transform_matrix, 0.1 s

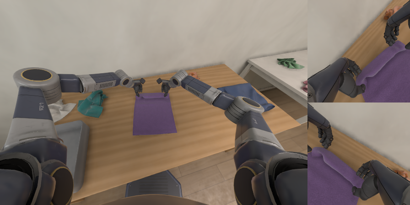R 638 -79 868, -9 12 -99, 98 18 -7, 35, tips 15 22 124, 21 72 125, 4 72 125, -13 72 121, -28 74 109. L 639 106 868, -9 -13 -99, -98 19 7, 35, tips 15 -22 124, 21 -72 125, 4 -72 126, -13 -72 122, -28 -74 109. Base. Head 0 52. Camera 111 0 1427, 62 0 -79, 0 -100 0
right matrix: -0.165 0.982 -0.093 0.638 0.977 0.176 0.124 -0.079 0.138 -0.070 -0.988 0.868; gripper: 0.035; thumb: 0.015 0.022 0.124; index: 0.021 0.072 0.125; middle: 0.004 0.072 0.125; ring: -0.013 0.072 0.121; little: -0.028 0.074 0.109
left matrix: -0.183 -0.979 -0.094 0.639 -0.972 0.194 -0.129 0.106 0.145 0.068 -0.987 0.868; gripper: 0.035; thumb: 0.015 -0.022 0.124; index: 0.021 -0.072 0.125; middle: 0.004 -0.072 0.126; ring: -0.013 -0.072 0.122; little: -0.028 -0.074 0.109
base: 0.000 0.000 0.000
head: -0.002 0.902

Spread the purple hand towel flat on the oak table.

right matrix: -0.160 0.985 -0.066 0.644 0.977 0.168 0.133 -0.080 0.142 -0.044 -0.989 0.868; gripper: 0.042; thumb: 0.015 0.018 0.124; index: 0.021 0.075 0.125; middle: 0.004 0.075 0.125; ring: -0.013 0.076 0.121; little: -0.027 0.078 0.109
left matrix: -0.178 -0.982 -0.068 0.644 -0.974 0.186 -0.130 0.107 0.140 0.043 -0.989 0.866; gripper: 0.041; thumb: 0.015 -0.019 0.124; index: 0.021 -0.076 0.125; middle: 0.004 -0.076 0.126; ring: -0.013 -0.076 0.122; little: -0.028 -0.077 0.109
head: 0.000 0.902
